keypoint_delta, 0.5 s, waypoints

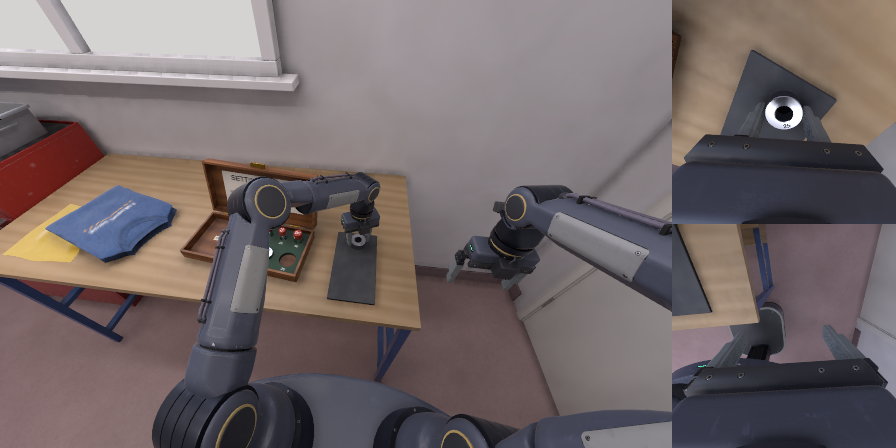R 320 489 284, 0 100 0, 99 0 -14, 110. L 74 646 529, -1 100 0, 96 1 28, 52. Base. Head 8 47. Camera 1480, 0 73 68, 100 0 0

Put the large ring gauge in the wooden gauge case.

R500500500500500500500500500 L497477500490500497509500502 B500500500
